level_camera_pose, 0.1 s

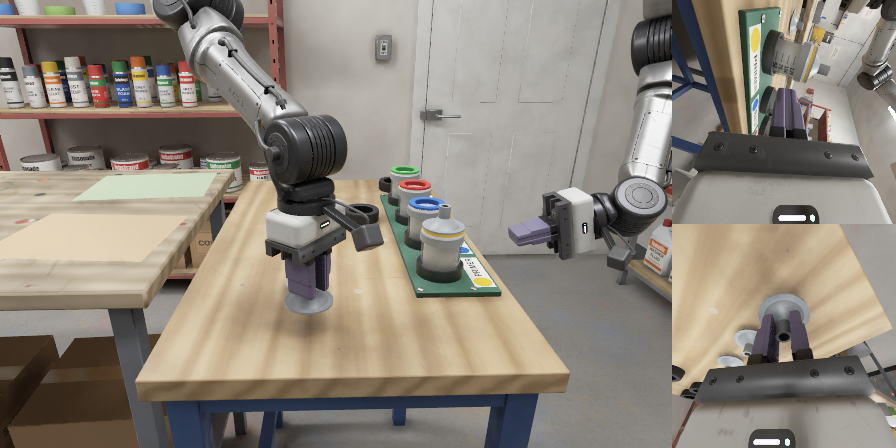R -36 282 499, 0 100 0, -58 0 -81, 17. L 289 278 640, -97 25 -3, -25 -97 -1, 0. Base. Camera 1210, 0 37 93, 100 0 0
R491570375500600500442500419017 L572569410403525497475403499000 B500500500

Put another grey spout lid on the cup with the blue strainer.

R498563383500600500442500419011
